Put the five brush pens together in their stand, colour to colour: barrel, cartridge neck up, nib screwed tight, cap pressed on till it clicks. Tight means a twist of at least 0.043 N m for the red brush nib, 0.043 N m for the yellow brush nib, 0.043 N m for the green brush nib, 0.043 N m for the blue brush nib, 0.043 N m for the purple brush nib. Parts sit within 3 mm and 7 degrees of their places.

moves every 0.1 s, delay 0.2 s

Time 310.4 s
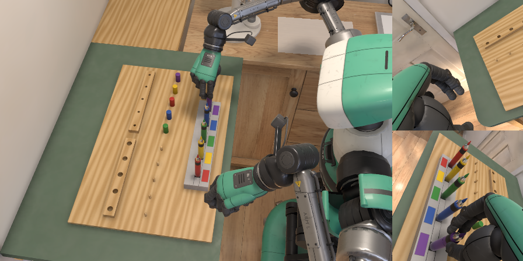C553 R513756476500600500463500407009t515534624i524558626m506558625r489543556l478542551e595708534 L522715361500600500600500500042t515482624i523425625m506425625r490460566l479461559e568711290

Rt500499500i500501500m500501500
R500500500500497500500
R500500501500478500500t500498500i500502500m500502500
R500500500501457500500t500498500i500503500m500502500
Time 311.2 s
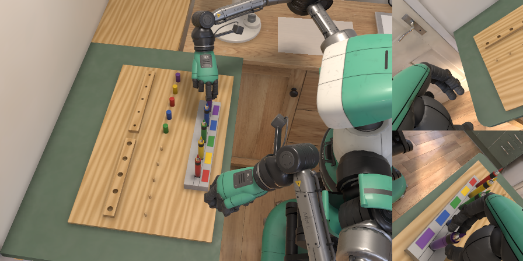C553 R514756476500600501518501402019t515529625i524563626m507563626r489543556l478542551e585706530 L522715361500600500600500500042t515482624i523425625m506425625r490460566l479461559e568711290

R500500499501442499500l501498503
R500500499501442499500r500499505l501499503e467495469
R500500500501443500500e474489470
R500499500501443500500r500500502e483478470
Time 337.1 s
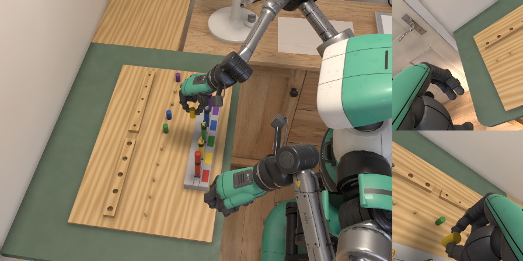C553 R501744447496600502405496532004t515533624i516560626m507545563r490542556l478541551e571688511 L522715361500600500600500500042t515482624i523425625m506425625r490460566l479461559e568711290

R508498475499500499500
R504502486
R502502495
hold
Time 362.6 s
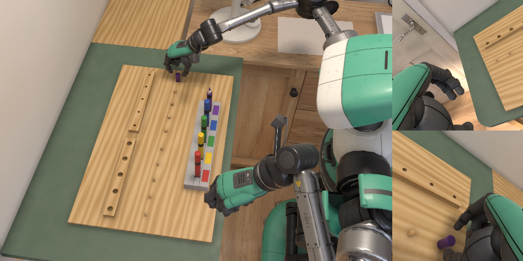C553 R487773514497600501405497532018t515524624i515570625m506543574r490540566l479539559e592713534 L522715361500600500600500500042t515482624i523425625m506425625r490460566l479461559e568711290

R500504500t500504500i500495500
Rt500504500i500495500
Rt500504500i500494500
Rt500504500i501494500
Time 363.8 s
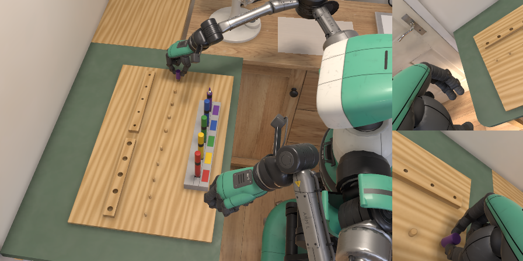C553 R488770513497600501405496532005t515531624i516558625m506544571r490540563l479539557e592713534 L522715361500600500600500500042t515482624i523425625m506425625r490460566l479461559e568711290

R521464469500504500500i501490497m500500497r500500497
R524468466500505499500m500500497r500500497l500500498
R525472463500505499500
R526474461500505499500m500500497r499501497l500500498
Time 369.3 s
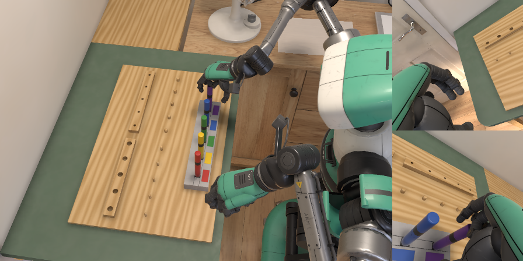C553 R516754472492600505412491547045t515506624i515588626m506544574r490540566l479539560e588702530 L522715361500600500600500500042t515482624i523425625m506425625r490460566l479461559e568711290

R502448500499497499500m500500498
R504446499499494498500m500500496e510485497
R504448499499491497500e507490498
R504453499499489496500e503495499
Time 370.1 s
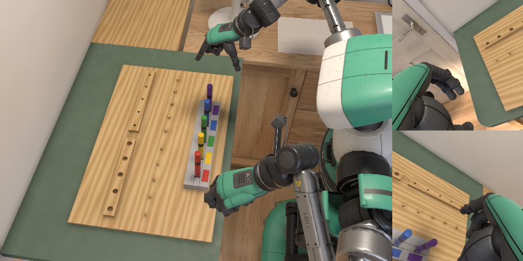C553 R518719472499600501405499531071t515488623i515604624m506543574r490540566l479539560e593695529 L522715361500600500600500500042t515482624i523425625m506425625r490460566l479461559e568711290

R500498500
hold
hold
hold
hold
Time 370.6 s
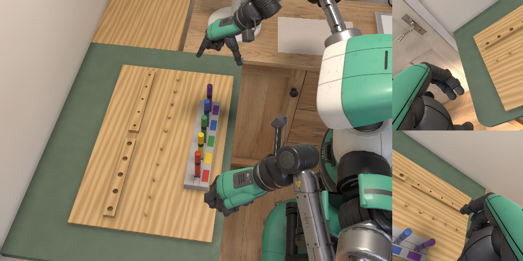C553 R518716472500600500404500528071t515488623i515604624m506543574r490540566l479539560e593695528 L522715361500600500600500500042t515482624i523425625m506425625r490460566l479461559e568711290

R500501500
hold
hold
hold
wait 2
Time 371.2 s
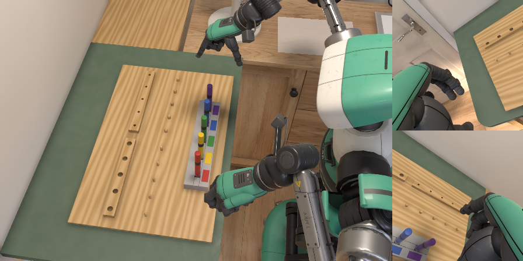C553 R518716472500600500404500528071t515488623i515604624m506543574r490540566l479539560e593695528 L522715361500600500600500500042t515482624i523425625m506425625r490460566l479461559e568711290

hold
hold
hold
hold
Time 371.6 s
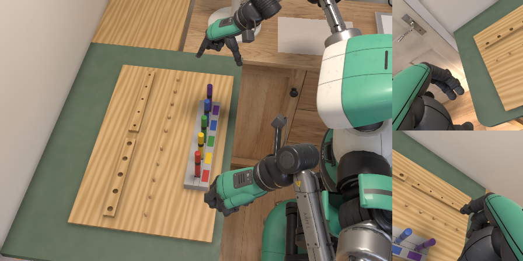C553 R518716472500600500404500528071t515488623i515604624m506543574r490540566l479539560e593695528 L522715361500600500600500500042t515482624i523425625m506425625r490460566l479461559e568711290

hold
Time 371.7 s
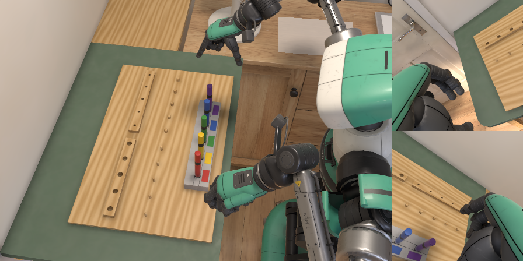C553 R518716472500600500404500528071t515488623i515604624m506543574r490540566l479539560e593695528 L522715361500600500600500500042t515482624i523425625m506425625r490460566l479461559e568711290

hold
hold
hold
hold
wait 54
done
